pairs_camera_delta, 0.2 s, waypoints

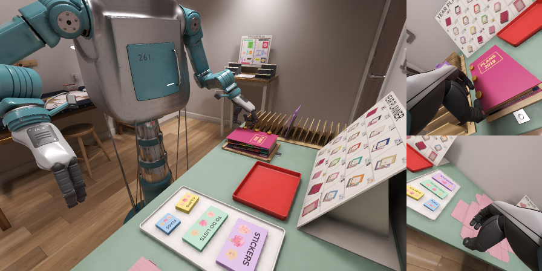R -253 109 393, 2 90 44, 72 29 -63, 32, tips 15 23 124, 21 70 125, 4 71 125. L 184 -42 901, 2 90 44, -92 -15 36, 17, tips 17 -24 106, 18 -68 107, 6 -44 74. Base. Camera 427, -2 -90 -44

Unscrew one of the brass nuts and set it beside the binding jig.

R: position x=+0 y=+0 z=+0 grip=+1 thumb thumb_x=+0 thumb_y=-1 thumb_z=+0 index index_x=+0 index_y=+1 index_z=+0 middle middle_x=+0 middle_y=+0 middle_z=+0 | L: position x=+0 y=+0 z=+0 thumb thumb_x=+0 thumb_y=-1 thumb_z=+1 index index_x=-1 index_y=-2 index_z=+1 middle middle_x=+0 middle_y=+0 middle_z=+1
